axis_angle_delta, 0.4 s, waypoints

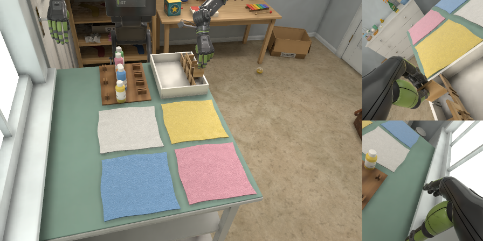R 500 -297 1062, 0 0 -100, 100 0 0, 96, tips 15 -12 123, 21 106 124, 4 106 125, -13 107 122, -28 104 102. L 586 298 932, 10 0 -100, -99 -2 -10, 0, tips 14 -40 123, 22 -55 125, 4 -54 125, -10 -43 56, -22 -42 51. Base. Camera 1691 -54 1682, -69 18 -70, 18 98 7

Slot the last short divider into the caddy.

right position: 0.0 0.0 0.0; rotation: 0.22 -0.97 0.01 0.1; thumb: 0.0 0.0 0.0
left position: 0.0 0.0 -0.6; rotation: -0.10 0.68 -0.73 0.8; gripper: 0.1; thumb: 0.0 -2.7 -1.4; index: -0.2 1.6 -0.7; middle: 0.1 1.3 -0.7; ring: 0.0 0.1 0.0; little: 0.1 0.2 0.1
base: 0.1 0.0 0.0
